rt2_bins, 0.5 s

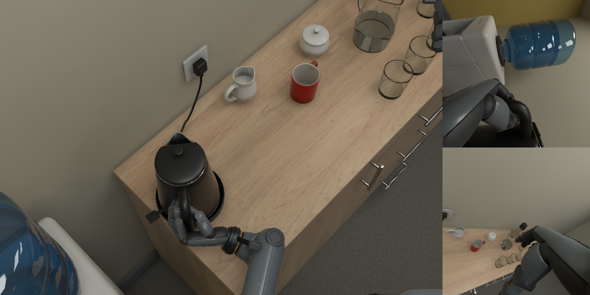R 586 24 562, 0 0 -100, 100 0 0, 96, tips 17 -13 122, 29 106 123, 6 107 125, -18 107 121. L 391 497 183, 72 50 48, 48 -86 17, 0, tips 14 -45 121, 24 -48 124, 6 -52 125, -13 -47 121. Camera -29 362 1242, 47 3 -88, 1 -100 -3

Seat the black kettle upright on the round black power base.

0 128 128 128 128 128 128 0 128 128 128 128 128 128 128 128 128 128 128 128 126 124 124 135 126 128 255 129 128 128 128 128 128 128 128 128 128 128 128
